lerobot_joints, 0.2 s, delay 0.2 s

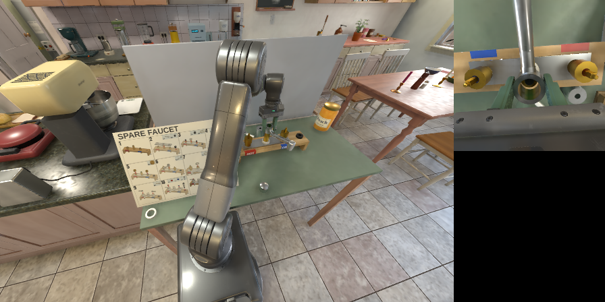R joints 34 43 64 -5 80 -34, 479 -385 176, -15 -1 -99, -2 100 0, 44. Torso joints 540. Base. Head -14 46. Camera -90 -21 662, 68 -16 -72, -24 -97 0
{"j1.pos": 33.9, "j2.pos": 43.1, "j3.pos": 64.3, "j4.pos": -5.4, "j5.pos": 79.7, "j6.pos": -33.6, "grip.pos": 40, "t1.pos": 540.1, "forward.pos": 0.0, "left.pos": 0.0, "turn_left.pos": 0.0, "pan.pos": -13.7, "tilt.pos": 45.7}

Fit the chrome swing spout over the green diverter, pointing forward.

{"j1.pos": 33.9, "j2.pos": 43.9, "j3.pos": 64.7, "j4.pos": -5.6, "j5.pos": 78.9, "j6.pos": -33.4, "grip.pos": 31, "t1.pos": 539.9, "forward.pos": 0.0, "left.pos": -0.2, "turn_left.pos": 0.0, "pan.pos": -13.7, "tilt.pos": 45.7}
